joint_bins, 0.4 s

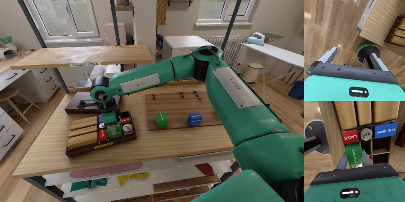R joints 101 20 -103 101 -82 79 -6, 537 -12 86, 0 0 -100, 100 -8 0, 44. L joints 139 68 -123 103 109 -98 32, 513 439 267, 0 0 -100, 0 -100 0, 110. Torso joints 619. Base. Head -23 39. Camera 134 -31 540, 71 -30 -63, -38 -92 0

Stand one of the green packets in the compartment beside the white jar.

125 128 126 128 125 126 129 83 128 128 128 128 128 128 128 255 128 128 128 128 128 128
